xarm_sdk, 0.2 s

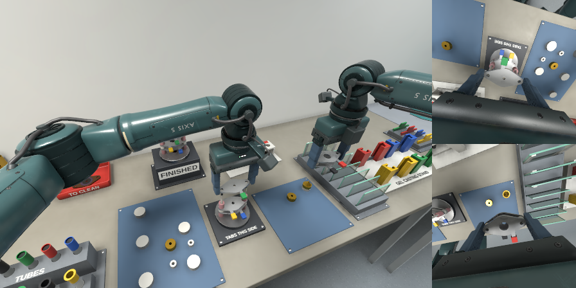R 510 -286 158, 0 0 -100, 35 -94 0, 82. L 452 -47 131, 0 0 -100, -35 94 0, 82. Base. Head 0 37. Camera 116 -1 504, 80 0 -60, -1 -100 0
right.set_servo_cartesian([510.3, -286.5, 157.6, -179.9, 0.0, 20.6])
right.set_gripper_position(636)
left.set_servo_cartesian([451.6, -47.1, 130.8, -179.9, 0.1, -159.7])
left.set_gripper_position(634)
base.move(0.0, 0.0, 0.0)
head.move(-0.3, 37.0)

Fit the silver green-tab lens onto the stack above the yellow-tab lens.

right.set_servo_cartesian([510.2, -286.4, 158.2, -179.9, 0.0, 20.6])
right.set_gripper_position(572)
left.set_servo_cartesian([451.6, -47.1, 125.4, -179.9, 0.1, -159.8])
left.set_gripper_position(572)
base.move(0.0, -0.2, 0.0)
